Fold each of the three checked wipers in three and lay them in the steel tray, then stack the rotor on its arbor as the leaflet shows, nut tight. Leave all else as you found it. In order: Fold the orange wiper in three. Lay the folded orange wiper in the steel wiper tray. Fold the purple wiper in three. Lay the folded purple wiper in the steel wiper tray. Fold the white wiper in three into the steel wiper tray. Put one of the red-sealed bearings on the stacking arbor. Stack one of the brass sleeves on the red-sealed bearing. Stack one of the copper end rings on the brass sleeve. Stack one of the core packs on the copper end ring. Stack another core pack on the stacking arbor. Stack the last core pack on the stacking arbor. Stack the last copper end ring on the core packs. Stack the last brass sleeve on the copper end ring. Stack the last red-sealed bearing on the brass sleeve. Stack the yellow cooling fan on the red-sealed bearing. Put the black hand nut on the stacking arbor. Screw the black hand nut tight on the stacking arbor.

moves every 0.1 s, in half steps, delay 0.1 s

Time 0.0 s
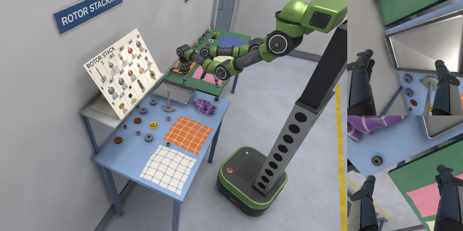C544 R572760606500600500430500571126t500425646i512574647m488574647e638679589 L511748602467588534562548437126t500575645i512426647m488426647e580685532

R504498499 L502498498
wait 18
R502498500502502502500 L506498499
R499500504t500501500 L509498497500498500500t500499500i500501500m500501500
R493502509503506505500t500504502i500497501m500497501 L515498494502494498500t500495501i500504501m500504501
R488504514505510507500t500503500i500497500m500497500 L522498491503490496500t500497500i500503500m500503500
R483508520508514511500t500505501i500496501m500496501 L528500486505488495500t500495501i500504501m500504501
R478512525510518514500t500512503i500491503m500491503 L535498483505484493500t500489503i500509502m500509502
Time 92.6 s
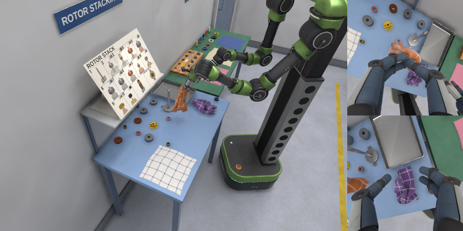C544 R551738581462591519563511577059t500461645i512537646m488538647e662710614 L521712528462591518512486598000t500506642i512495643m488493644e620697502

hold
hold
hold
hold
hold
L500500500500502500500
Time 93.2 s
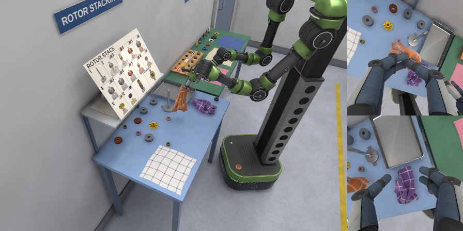C544 R551738581462591519563511577059t500461645i512537646m488538647e662710614 L521712528462591518512486598000t500506642i512495643m488493644e620697502

L500502502498504502500
L498504502498506502500
L495506503496510501500
L493508503495512503500
L493512503493514503500
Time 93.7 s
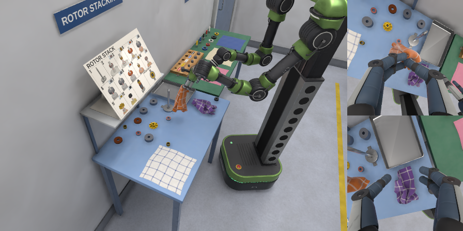C544 R551738581462591519563511577059t500461645i512537646m488538647e662710614 L521712528462591518515487598000t500506642i512495643m488493644e619697502

L493516503493518503500
L493520503491520505500
L495524503491522505500
L497528504489524506500
L498530502489526506500
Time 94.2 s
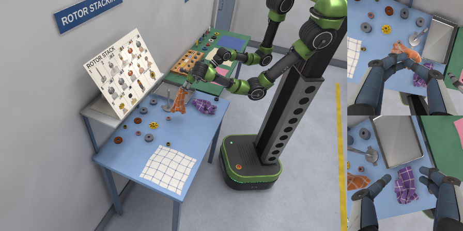C544 R551738581462591519563511577059t500461645i512537646m488538647e662710614 L519716529462591518527492596000t500506642i512495643m488493644e617695503

L500532502489528506500
L502534500489526504500
L506538499491520503500
L510540498493514503500
L517544497
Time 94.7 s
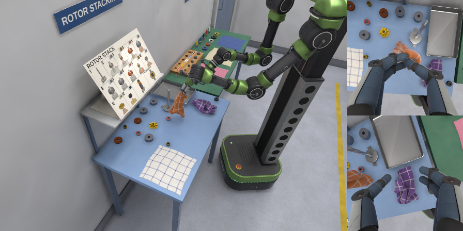C544 R551738581462591519563511577059t500461645i512537646m488538647e662710614 L518723529462591518544500590000t500506642i512495643m488493644e615695503

L525546496498506502500
L531548493
L538550490498504502500
L542552488498504502500
L542552488
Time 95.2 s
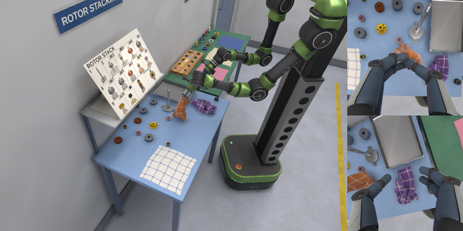C544 R551738581462591519563511577059t500461645i512537646m488538647e662710614 L523733528462591518548503588000t500506642i512495643m488493644e621698503

L540552490500502500500
L540550490500500498500
L538546492501498496500
L538546492499496496500
L538546492499496496500
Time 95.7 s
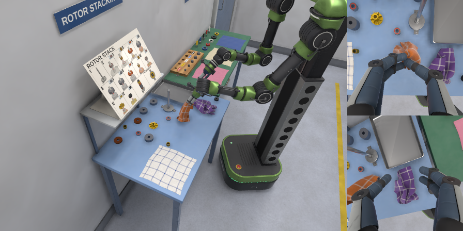C544 R551738581462591519563511577059t500461645i512537646m488538647e662710614 L531743526462591518549503587000t500506642i512495643m488493644e629702502

L540546492499494494500
L540544492501494494500
L540544492501494494500
L542544490501494494500
L542544490501492494500
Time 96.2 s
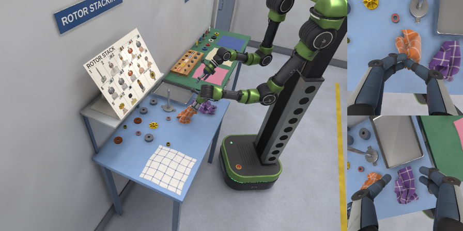C544 R551738581462591519563511577059t500461645i512537646m488538647e662710614 L538753524465592517546501589000t500506642i512495643m488493644e636705502

L542542490499492494500
L540542492499492494500
L542542492499492494500t500483491
L540544492499492492500
L542544492498488488500
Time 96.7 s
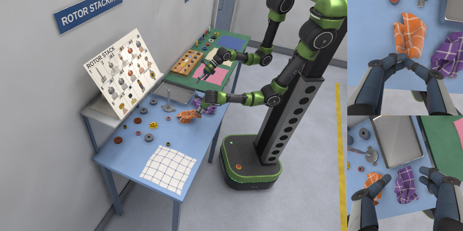C544 R551738581462591519563511577059t500461645i512537646m488538647e662710614 L546762522469594515541499591000t500506642i512495643m488493644e643707502

L542542492496486485500i500513494m500515493
L542542492497484483500
L542542492495484483500
L540540492495486483500t500483490
L538538492496486485500
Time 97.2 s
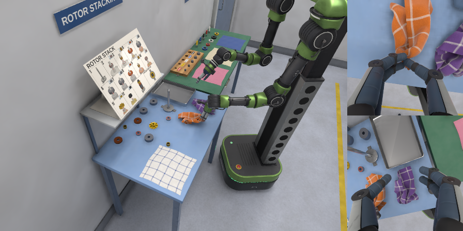C544 R551738581462591519563511577059t500461645i512537646m488538647e662710614 L554771520477597511532497595000t500505642i512495644m488493644e647708502

L535534493496486485500
L533532493496488487500
L529526494496490489500
L525524496497490491500
L521518497499492492500
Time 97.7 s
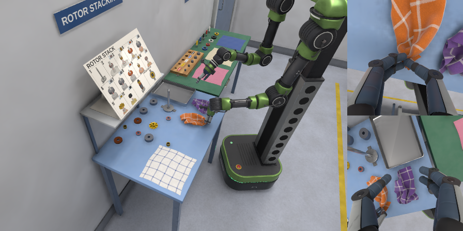C544 R551738581462591519563511577059t500461645i512537646m488538647e662710614 L561778519486599506523497597000t500505642i512495644m488493644e650708503

L516514499499494494500
L512510498499496496500
hold
L506504499500498498500
hold
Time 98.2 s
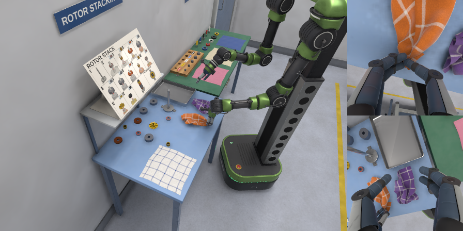C544 R551738581462591519563511577059t500461645i512537646m488538647e662710614 L564781518490599505519497598000t500505642i512495644m488493644e651709503

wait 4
L502498502
hold
hold
hold
R497498493500498500500
R493498483500496498500
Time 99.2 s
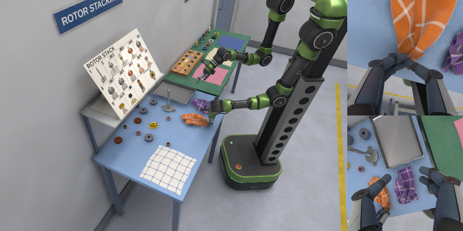C544 R551738581462591519563511577059t500461645i512537646m488538647e662710614 L564781518490599505519497598000t500505642i512495644m488493644e651709503

R481498465501490494500
R472498447501486492500
R464498432502482490500
R458496422502480488500
R454494418500478486500
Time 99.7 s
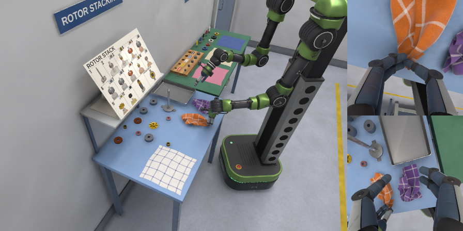C544 R546738572465592517557507582059t500461645i512537646m488538647e654710611 L564781518490599505519497598000t500505642i512495644m488493644e651709503

R453494416500478486500
R453494416500478488500
R455494414500478488500
R455494414500478488500
R455496414502478488500
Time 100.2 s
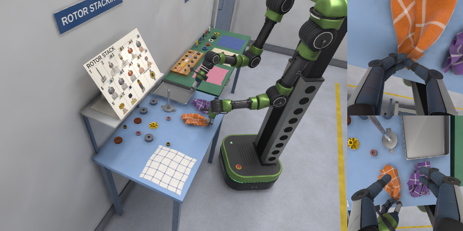C544 R537737555471595513544501590059t500461645i512537646m488538647e637706602 L564781518490599505519497598000t500505642i512495644m488493644e651709503

R453496414502478488500
R454496416500478486500
R456494420500478488500
R461494427500480488500
R469494442499484492500
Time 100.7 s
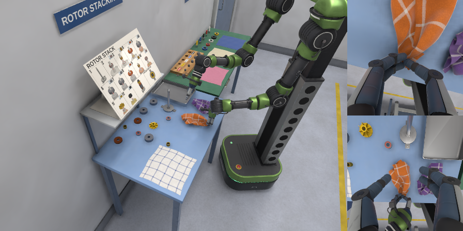C544 R527737538479597510530497595059t500461645i512537646m488538647e620698592 L564781518490599505519497598000t500505642i512495644m488493644e651709503

R480496460499490494500
R489496478
hold
hold
hold
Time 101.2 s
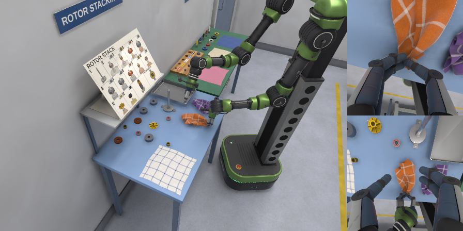C544 R523737531482598509525496597059t500461645i512537646m488538647e613692586 L564781518490599505519497598000t500505642i512495644m488493644e651709503

hold
hold
hold
R501500504
hold
R501498504
R501498504
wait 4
R504504501e498504500 Le498506500
R504512501e498512500 Le500514500
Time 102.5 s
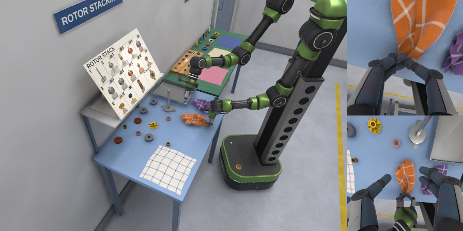C544 R523737531482598509525496597059t500461645i512537646m488538647e612692586 L564781518490599505519497598000t500505642i512495644m488493644e651709503

R502520500e498520500 Le500524500
R502528502e496528499 L502496502e502532500
R502534502e496536499 Le502538500
R502542502e498542500 Le502544500
R502546502e498548500 Le502550500
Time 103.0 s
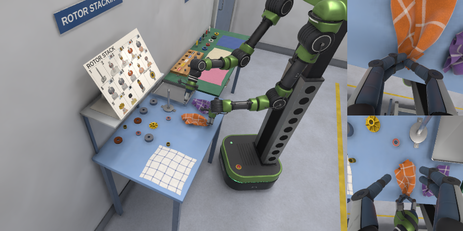C544 R523741531482598509525496597059t500461645i512537646m488538647e613697586 L564781518490599505518497598000t500505642i512495644m488493644e652713503

R502550502e498552500 Le500554500
R502552500e498554500 Le498556500
R502554500e498554500 Le498556500
R502552500e498554500 Le496554499
R502550502e498552500 Le494552499
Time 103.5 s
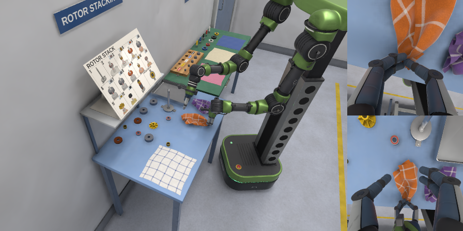C544 R523752531482598509525496597059t500461645i512537646m488538647e613707586 L564781518490599505519497598000t500505642i512495644m488493644e653724503

R502546502e498548500 L502500500e494548499
R502542502e498542500 Le494544499
R502536500e498536500 Le492536499
R502528500e498528500 Le492528501
R502520500e498520500
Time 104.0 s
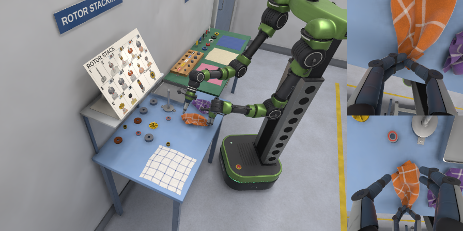C544 R523761531482598509525496597059t500461645i512537646m488538647e612717586 L565781518490599505519497598000t500505642i512495644m488493644e653734503

hold
hold
hold
hold
R502506502500498498500m500499500
R504510503499496496500
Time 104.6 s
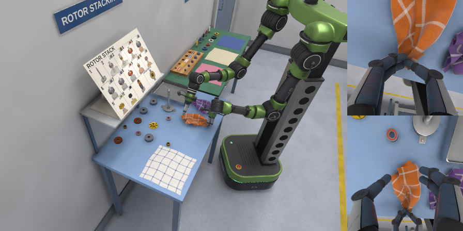C544 R523764531482598509525496597059t500461645i512537646m488538647e612720586 L565781518490599505519497598000t500505642i512495644m488493644e653736503

R504520503497494491500t500505500i500497500m500496500
R504528503494492489500t500503500
R501536504494490485500t500505500i500496500m500496500
R501538504492488485500t500512498i500490499m500490499
R502540502492488485500t500502500i500499500m500498500
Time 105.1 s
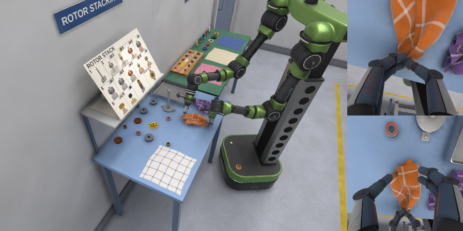C544 R524768531487599506520496598053t500465645i512535646m488534647e610718587 L565781518490599505519497598000t500505642i512495644m488493644e653736503

R502540502492488485500t500507499i500494499m500493499
R502540502494492487500t500497501i500500501m500501500
R502538502496496489500
R502540502499498492500t500497501
R502538500499500494500
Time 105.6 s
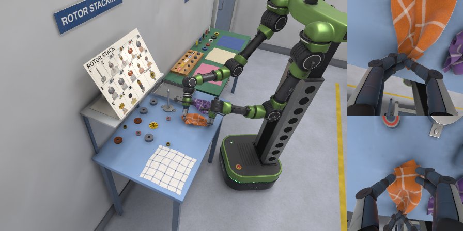C544 R524777531497600502513499599042t500470645i512530647m488529646e605715586 L565781518490599505519497598000t500505642i512495644m488493644e653736503

R502530500501500496500
R504522501501500496500
R502512502
R502504502
hold
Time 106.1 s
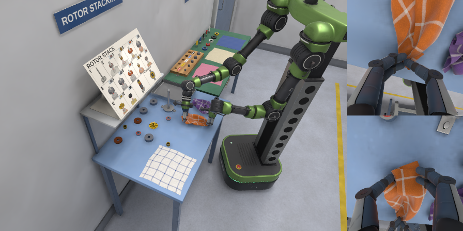C544 R524783531501600502513498599044t500469646i512530647m488530646e603712585 L565781518490599505519497598000t500505642i512495644m488493644e653736503

hold
R502498500i500499500
R502500498t500507499i500494499m500496500
R503500496t500515496i500488497m500489498
R501498496t500524492i500481495m500482496
R501498496t500523491i500481494m500480494
R501498496t500515495i500487496m500486496
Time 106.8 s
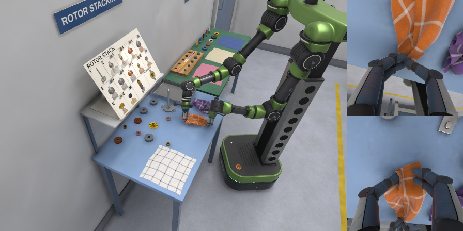C544 R524783531501600502513498599020t500483642i512519644m488520645e602712585 L565781518490599505519497598000t500505642i512495644m488493644e653736503

R503500496t500504501i500494500m500494500
R503498496t500497504i500499502m500500502
R503498496t500494504i500502502m500503502
R503498496t500491505i500506503m500506503
R501500496t500489504i500509503m500508503
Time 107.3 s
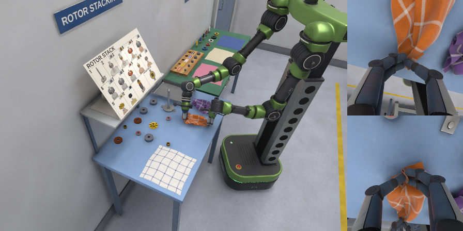C544 R524783530501600502513498599000t500492641i512509643m488510643e602711584 L565781518490599505519497598000t500505642i512495644m488493644e653736503

R501498496t500494503i500505502m500504502
R501498496i500502501m500502501
R503498496t500502500i500499500m500499500
R503498496t500509497i500493498m500494498
R503498496t500502500i500499500m500499500
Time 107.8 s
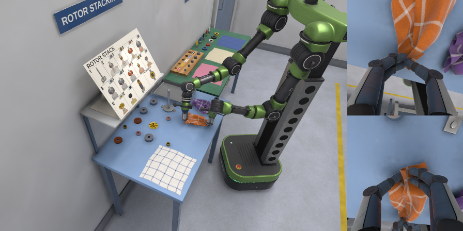C544 R523783529501600502513498599015t500484645i512516646m488516646e601710584 L565781518490599505519497598000t500505642i512495644m488493644e653736503

R501498496t500508497i500494498m500494498
R501500496t500515493i500488496m500488496
R501500496t500521488i500483492m500482492
Rt500517491i500486494
R503500496i500486494m500486494
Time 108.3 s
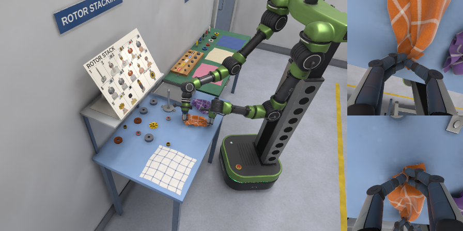C544 R523783528501600502513498599000t500495641i512508644m488508644e601709583 L565781518490599505519497598000t500505642i512495644m488493644e653736503

hold
hold
R502500500
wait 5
R502496502498500502500 L502498502498500500500
R502492502498502502500 L502494502
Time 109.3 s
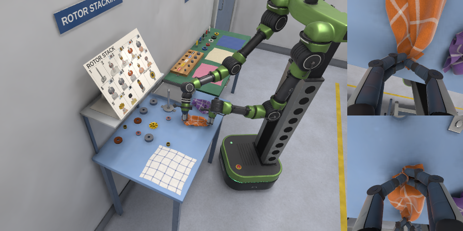C544 R523783527501600502513498599000t500495641i512507644m488507644e600709582 L565781518490599505519497598000t500505642i512495644m488493644e653736503

R499486504495504503500 L502488502496502501500
R497478506495504505500t500516491 L502482502493502503500
R497468508493506507500 L503476505490502502500
R494460509491508509500 L503470505488502502500
R494456511489510508500 L503466507486502502500
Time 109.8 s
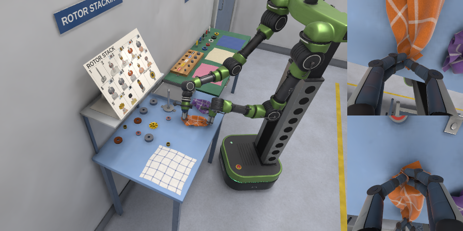C544 R522781527498600499515501599000t500495641i512507644m488507644e603712584 L565779518489599502519500598000t500505642i512495644m488493644e653736503

R494452513489510508500 L503462507485502504500
R494454515489508508500 L503460509487502506500
R491452517488506510500 L505458509487502508500
R491454519488504510500 L504458511488502510500
R491454519488502510500 L504456513488502510500
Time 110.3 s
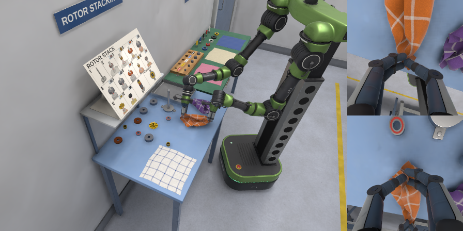C544 R521772530492599492521510597000t500495641i512507644m488507644e607717589 L565772519486599493521510597000t500505642i512495644m488493644e653736504

R493456521488502510500 L502456512490500511500
R490456523488502510500 L502454514490500513500
R490456525488502510500 L502454514490500513500
R492456525490502511500 L503454517490502513500
R492456525490502511500 L501456516490502513500
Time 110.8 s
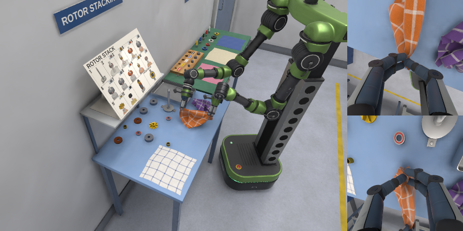C544 R518763534485597484521519596000t500495641i512507644m488507644e610720593 L565763522479597485520519596000t500505642i512495644m488493644e654736505

R492456525493500509500 L501456518492500513500
R492458525494500509500 L499458518494500513500
R492456525494500509500 L499458522496500515500
R494458525494500509500 L497460522498500516500
R494460525494500509500 L496462524498500516500
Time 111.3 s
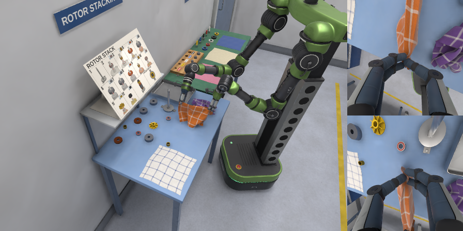C544 R516754538478595479520526594000t500495641i512507644m488507644e612722596 L564754525470593480518526595000t500505642i512495644m488493645e654736506

R496466524 L497466520498500514500
R497472520497502506500 L497470518498500512500
R498478516 L498478514
R498486510497500504500 L498486510499500506500
R499490506
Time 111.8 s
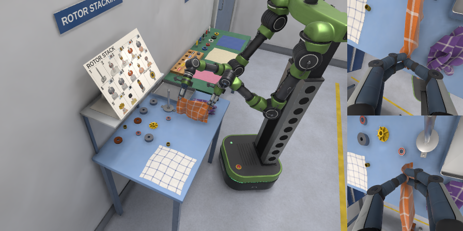C544 R515748543474593476519529594000t500495641i512507644m488507644e613723598 L563748529462590479516529594000t500505642i512495644m488493645e654736507

R502494502500500502500 L502494502
hold
R502498500
hold
hold
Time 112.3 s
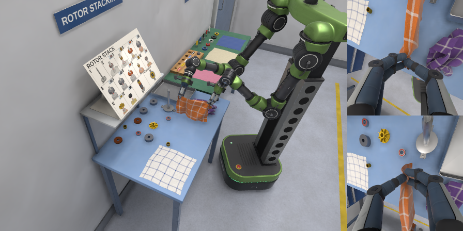C544 R515747543472593476519530593000t500495641i512507644m488507644e613723599 L562747530460589479516530594000t500505642i512495644m488493645e654736507

hold
hold
hold
hold
hold
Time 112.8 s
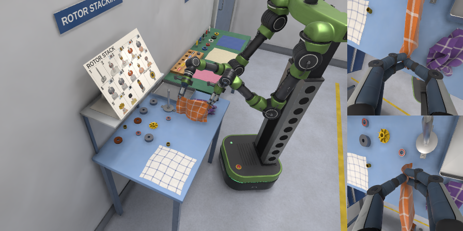C544 R514747543472593476519530593000t500495641i512507644m488507644e613723599 L562747530460589479516530594000t500505642i512495644m488493645e654736507

hold
hold
hold
hold
hold
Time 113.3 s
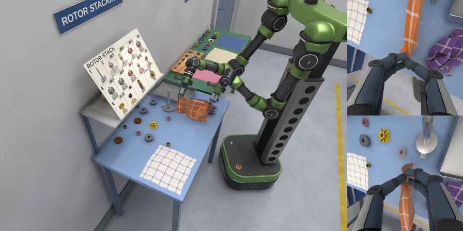C544 R514747543472593476519530593000t500495641i512507644m488507644e613723599 L562747530460589479516530594000t500505642i512495644m488493645e654736507

hold
R502496502 L504496503
R503492507 L503494505
R504486511 L503486509502500502500
R503480517500502502500 L502480514501502504500
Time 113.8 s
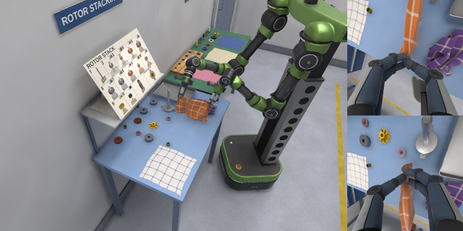C544 R515746544472593476519530593000t500495641i512507644m488507644e613723599 L563746530460589479516529594000t500505642i512495644m488493645e654736507

R504472523 L501472520501502506500
R506466529502504502500 L502466525501502506500
R506462537501504504500 L503462533503504509500
R507460546501504504500 L502460539503504509500
R506464554503504505500 L501466547505506507500
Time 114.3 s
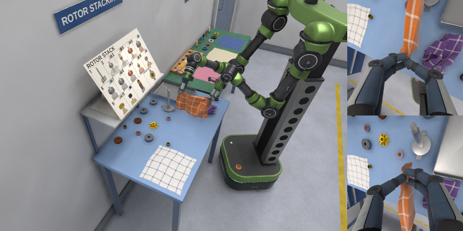C544 R515740549470593477520530593000t500495641i512507644m488507644e613724600 L562740535456588480516529594000t500505642i512495644m488493644e652736508

R507470560504506503500 L500470553505506505500
R506478566506508501500 L501476559506508501500
R507482570508508499500 L502482563505508497500
R506486576508508499500 L502486565505508495500
R506488576508506499500 L502488567507508495500
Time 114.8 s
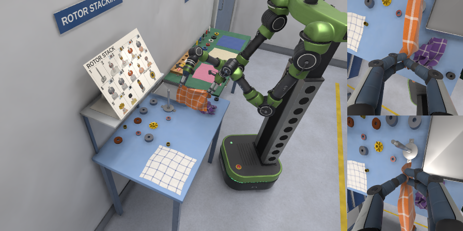C544 R516735562468593481524527593000t500495641i512507644m488507644e615725604 L562735546454588485520526594000t500505642i512495644m488493644e648735511

R504490580508508499500 L501490569507510495500
R502490577510508500500 L499490569507510493500
R498494577510508500500 L495492568505510493500
R494494574510508500500 L492494566505508493500
R489496571508506499500 L486496565506508491500
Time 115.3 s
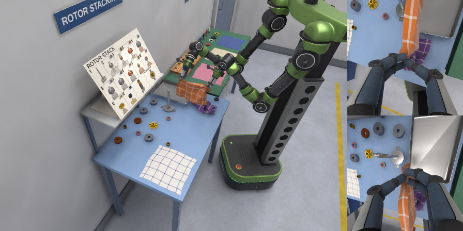C544 R516734578467594488529522593000t500495641i512507644m488507644e615726608 L561734560457590491527522594000t500505642i512495644m488493644e642733516

R485498571508506499500 L482498564506508489500
R479500570509506497500 L476498563504508488500
R475500571509508497500 L472500564504506488500
R469500570509508497500 L466500563504506488500
R467500570509506497500 L462500563504506486500
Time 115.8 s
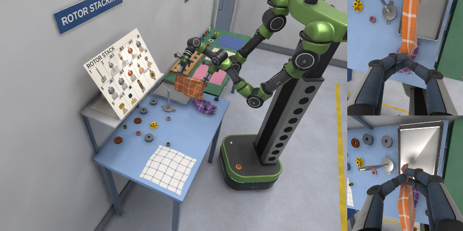C544 R511734592468595495533516593000t500495641i512507644m488507644e612724612 L556734573464593496533517593000t500505642i512495644m488493644e633729523

R463500567509506497500 L458500560504508486500
R460500565507506497500 L456502558504508486500
R454502560507506497500 L451502553504506486500
R449502557509506497500 L448502550504506486500
R441504555509506497500 L437502551504504486500
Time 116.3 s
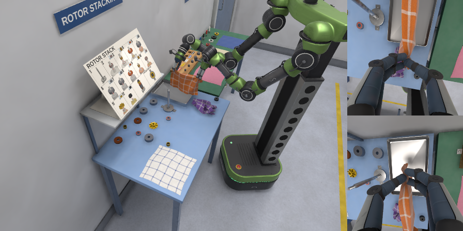C544 R503735606471596501538511592000t500495641i512507644m488507644e605720617 L547735585474596499538511592000t500505642i512495644m488493644e622721530

R435506555509506497500 L431504552504504486500
R433508552509506497500 L429508550504504486500
R438510549509504497500 L434510544504504486500
R452512537509504497500 L450514535504504486500
R470516526509504497500 L468516523504504488500
